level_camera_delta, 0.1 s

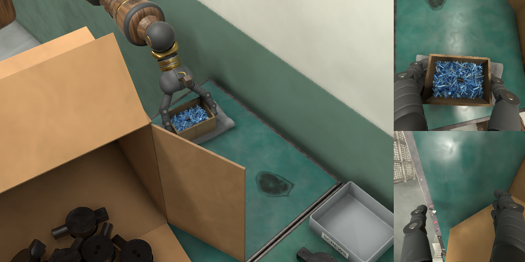R -650 1346 515, 0 100 0, 75 0 66, 126, tips 0 -75 145, 23 74 147, 0 74 147, -23 74 147. L -95 1362 1115, 28 81 -52, -88 0 -47, 109, tips 0 63 146, 23 -63 147, 0 -63 147, -23 -64 146. Camera 2166, -4 79 62, 100 6 0

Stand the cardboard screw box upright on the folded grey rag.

R500500500 L500500500500500500502t500502501i500498501m500498501r500498501
